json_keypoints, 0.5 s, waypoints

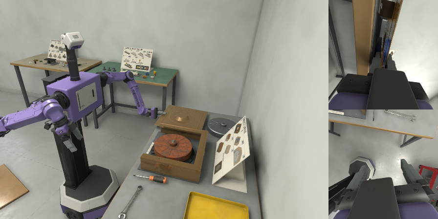R 376 -407 273, 34 16 -93, 42 -91 0, 94. L 543 461 21, 100 7 0, 0 0 100, 18. Base. Camera 1075 -1067 941, -29 83 -47, 94 35 3
{"right": {"points": [335.1, -426.4, 384.0, 352.3, -355.7, 272.8, 399.9, -459.3, 272.7]}, "left": {"points": [423.2, 452.2, 20.4, 542.9, 461.2, 39.8, 542.9, 461.1, 1.4]}, "base": [0.0, 0.0, 0.000]}

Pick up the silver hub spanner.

{"right": {"points": [335.1, -426.1, 384.5, 351.8, -355.3, 273.4, 399.4, -458.9, 273.0]}, "left": {"points": [347.5, 435.6, 60.2, 467.1, 444.5, 79.8, 467.2, 444.4, 41.4]}, "base": [0.2, 0.0, 0.001]}
